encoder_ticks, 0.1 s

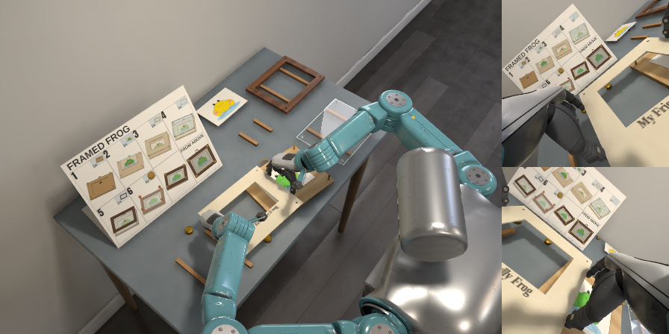R joints 103 27 -86 111 54 -89 91, 553 -58 88, 1 8 -100, 99 -11 0, 54, tips 12 0 124, 14 94 125, 6 44 72. L joints 122 50 -109 112 66 -59 68, 579 190 88, 0 -7 -100, -100 9 0, 54, tips 13 1 124, 14 -94 125, 6 -43 72. Torso joints 187. Base. Camera 107 610 1234, 38 -46 -80, -77 -63 -1
3224,2352,1072,3309,2660,1030,3081,54,12,0,124,14,94,125,6,44,72,3433,2614,812,3327,2802,1373,2819,54,13,1,124,14,-94,125,6,-43,72,187,0,0,2048

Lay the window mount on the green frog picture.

3222,2454,1077,3370,2667,1043,3061,53,15,0,124,15,93,126,6,44,73,3421,2514,826,3296,2798,1361,2868,54,16,0,125,16,-94,126,6,-43,72,187,0,0,2048
